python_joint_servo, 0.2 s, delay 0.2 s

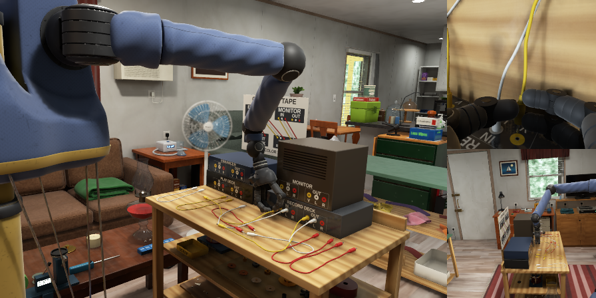R joints 89 31 -125 86 -78 -9 67, 768 -376 831, -7 -42 -91, 15 89 -42, 3, tips 0 -15 159, 15 10 160, -15 11 160. Torso joints 821. Base. Camera -413 -1041 1319, 77 61 -18, 62 -78 3
arm.servo_j([1.562, 0.537, -2.182, 1.507, -1.354, -0.156, 1.173])
arm.gripper.move(0.003)
arm.move_thumb(0.000, -0.015, 0.159)
arm.move_index(0.015, 0.010, 0.160)
arm.move_middle(-0.015, 0.011, 0.160)
torso.move(0.821)
base.move(0.000, 0.000, 0.000)

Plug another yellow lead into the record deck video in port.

arm.servo_j([1.563, 0.534, -2.184, 1.506, -1.350, -0.165, 1.168])
arm.gripper.move(0.000)
arm.move_thumb(0.000, -0.007, 0.155)
arm.move_index(0.015, 0.005, 0.157)
arm.move_middle(-0.015, 0.004, 0.157)
